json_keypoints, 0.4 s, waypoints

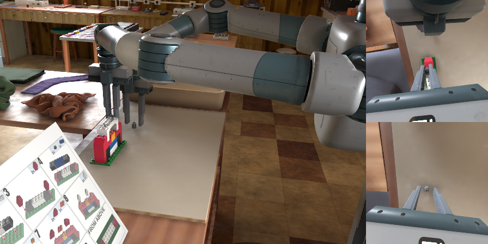R 728 -153 40, 0 0 -100, -100 1 0, 42. L 745 -16 112, 0 0 -100, -100 -8 0, 14. Base. Camera 254 974 580, 23 -89 -41, -96 -26 3
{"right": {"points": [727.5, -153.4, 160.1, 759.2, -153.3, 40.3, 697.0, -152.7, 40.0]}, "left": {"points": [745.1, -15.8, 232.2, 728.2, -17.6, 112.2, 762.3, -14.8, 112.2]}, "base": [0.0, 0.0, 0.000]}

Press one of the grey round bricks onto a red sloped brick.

{"right": {"points": [728.6, -153.9, 149.9, 760.3, -153.8, 30.1, 698.1, -153.2, 29.8]}, "left": {"points": [746.4, -15.2, 230.9, 736.1, -16.6, 110.9, 756.2, -14.9, 110.8]}}
